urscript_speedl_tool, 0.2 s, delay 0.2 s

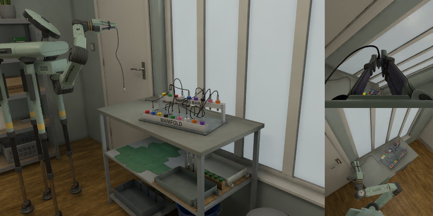R -339 -60 1944, 96 4 29, 20 -82 -54, 11. Base. Camera 1313, -1 27 96, 100 4 0

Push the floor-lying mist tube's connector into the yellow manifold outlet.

speedl(in_tool([0.000, 0.001, -0.002, 0.00, 0.00, 0.00]), a=5)
rq_move(255)
set_base([0.120, -0.181, 0.14])
